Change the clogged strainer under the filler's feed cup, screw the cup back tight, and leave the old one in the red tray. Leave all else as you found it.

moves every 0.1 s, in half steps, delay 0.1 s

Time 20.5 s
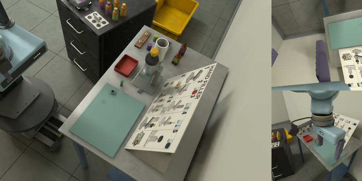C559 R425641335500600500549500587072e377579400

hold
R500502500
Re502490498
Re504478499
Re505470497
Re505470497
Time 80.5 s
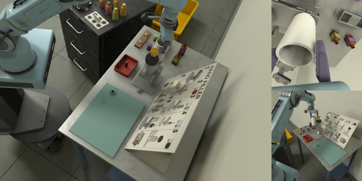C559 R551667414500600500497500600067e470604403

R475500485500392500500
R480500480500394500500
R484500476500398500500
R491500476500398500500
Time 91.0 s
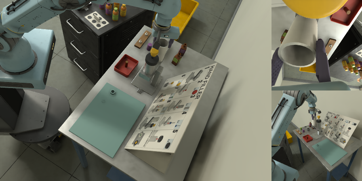C559 R544668407500600500401500510054e466601390

R512500523502604502500
R516500520502608502500
R519500516502610502500
R522500513502608502500
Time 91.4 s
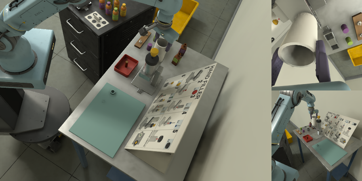C559 R546668412500600500437500578054e467601397

R525500507502610502500
R526500503502608502500
R525500497502610500500
R524500493502610500500
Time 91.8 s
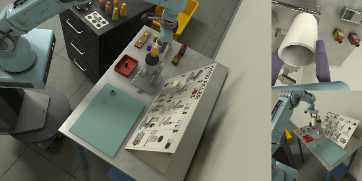C559 R552668413500600500515500599054e471605404

R523500486502608500500
R520500484502608500500
R515500478502608500500
R511500478500608500500
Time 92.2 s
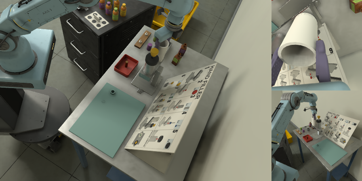C559 R556668410500600500582500557054e475611408

R505500475500610500500e507508497
R501500474500610500500
R495500474500608500500
R491500476500608500500
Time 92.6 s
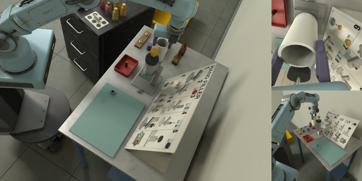C559 R558668406500600501599500488054e476613409

R486500479500610500500
R483500482500608502500
R478500485500608502500
R478500489500608502500
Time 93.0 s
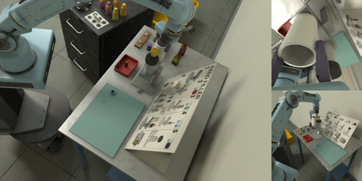C559 R554668401500600501551500414054e474610411

R476500495500598502500
R480500498500584502500
R484500501502572502500
R485500503502564502500
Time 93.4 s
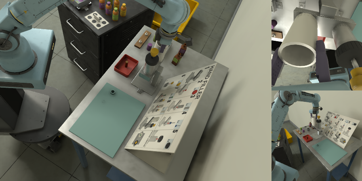C559 R550668400501600500484500401054e471607417

R489500504502554502500
R491500504502544502500
R493500503502534500500e499506524
R495500503500528500500
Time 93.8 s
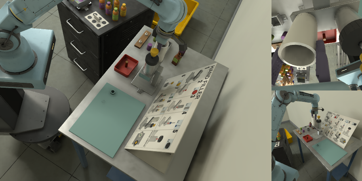C559 R547668400500600500450500414054e470606422

R498500502500518500500e503508517
hold
hold
R498500500500510500500e502506511
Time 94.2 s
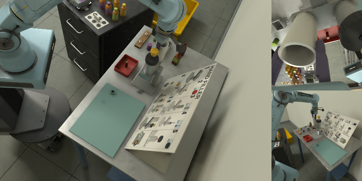C559 R547668401500600500441500419054e470608425

R498500502500518500500e504512521
R498500502500520500500
R498500502500518500500e503512517
hold
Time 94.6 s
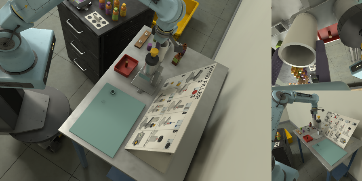C559 R546668401500600500434500425054e470609428

R498500502500508500500
hold
hold
R497500504502516500500e504508513
R495500505502526500500
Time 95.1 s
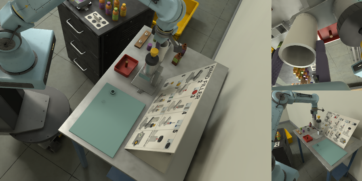C559 R546668401500600500432500427054e470610430

R495500505500530500500e505520527
R497500505500530500500e508528532
hold
R500500500502510500500
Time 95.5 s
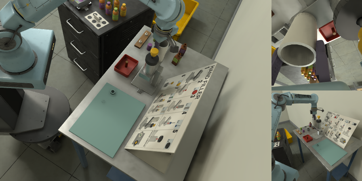C559 R545668402500600500422500438055e471614435

R500500500
hold
R500500500500506500517
Re502510509
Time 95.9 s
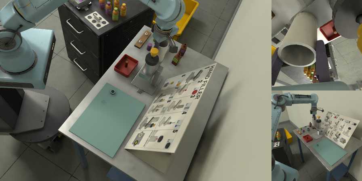C559 R545668402500600501421500439055e471615435

R498500500
R498500500e502510513
R496496497e502508511
R496480497e501506506
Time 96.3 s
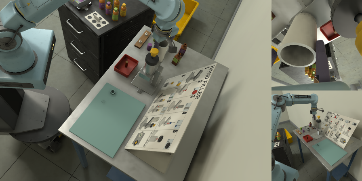C559 R545668402500600501419500441072e472616437

R494460499500500500500e497502504
R476440499500492500500e485486511
R451428500500482500500e464458517
R429432500500474500500
